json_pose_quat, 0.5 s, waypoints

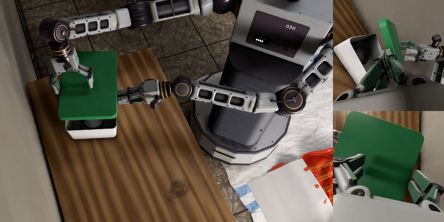R 641 -635 230, 26 30 -92, 51 -85 -13, 112. L 594 -470 202, 46 -86 -21, 10 -18 98, 0. Camera 1203 -102 1362, -47 -14 -87, -38 92 5
{"right": {"position": [0.641, -0.635, 0.230], "rotation": [0.115, -0.947, -0.249, -0.167], "gripper": 0.112}, "left": {"position": [0.594, -0.470, 0.202], "rotation": [0.610, 0.754, 0.188, 0.153], "gripper": 0.000}}

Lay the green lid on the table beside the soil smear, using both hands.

{"right": {"position": [0.674, -0.548, 0.218], "rotation": [0.125, -0.944, -0.258, -0.164]}, "left": {"position": [0.625, -0.400, 0.194], "rotation": [0.550, 0.798, 0.200, 0.141]}}
